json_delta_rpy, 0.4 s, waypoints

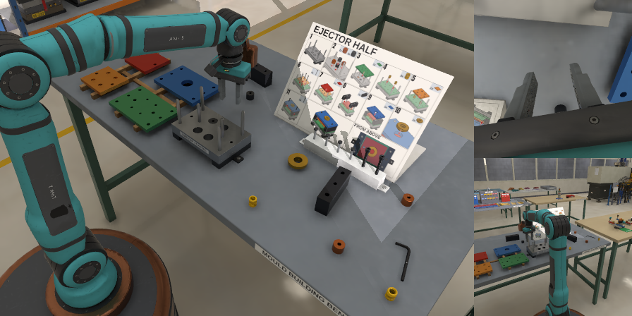R 638 18 77, -1 -1 -100, -42 91 0, 43. Base. Camera 14 -788 793, 46 56 -69, 78 -62 1

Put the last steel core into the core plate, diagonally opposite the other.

{"arm": {"position": {"x": 96.4, "y": 34.7, "z": -10.5}, "rotation": {"roll": 0.3, "pitch": -0.4, "yaw": -2.5}}}
